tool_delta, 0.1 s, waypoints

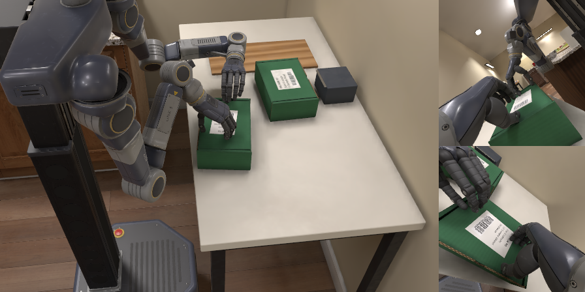R -13 878 948, -6 100 1, 100 6 -4, 54, tips 15 13 124, 20 81 125, 4 81 125, -12 82 122, -28 84 109. L 23 867 1086, -8 68 -73, 7 73 68, 26, tips 14 -26 124, 21 -68 126, 4 -67 125, -13 -67 122, -28 -71 109. Base. Camera 973, 0 71 71, 100 0 0

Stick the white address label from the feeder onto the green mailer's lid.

R520499502500499500501t500501500i500500500m500500500r500499500 L500502503500500500506t500507501i501499500m499500500r500500500l500501500 B500500500
